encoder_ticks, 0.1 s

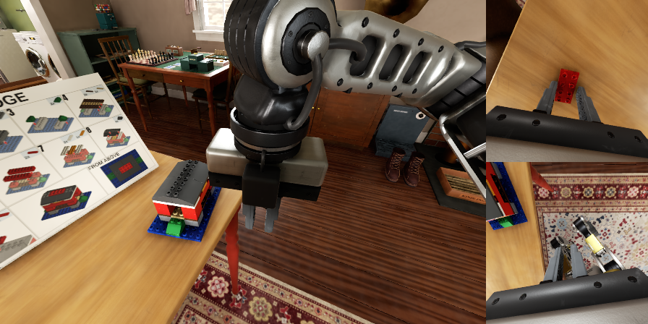R joints 100 34 -73 130 -69 101 -53, 275 -91 182, 0 1 -100, -46 -89 0, 15. L joints 88 108 -101 53 -82 80 18, 121 758 20, 0 0 -100, 96 -28 0, 35. Torso joints 303. Base. Camera 123 -24 408, 76 -22 -62, -28 -96 0
3186,2435,1216,3526,1267,3198,1443,15,3051,3273,899,2646,1116,2961,2252,35,303,0,0,2048

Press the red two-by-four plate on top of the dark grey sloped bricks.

3186,2435,1216,3526,1267,3198,1443,15,3052,3272,895,2645,1118,2959,2252,21,303,0,0,2048
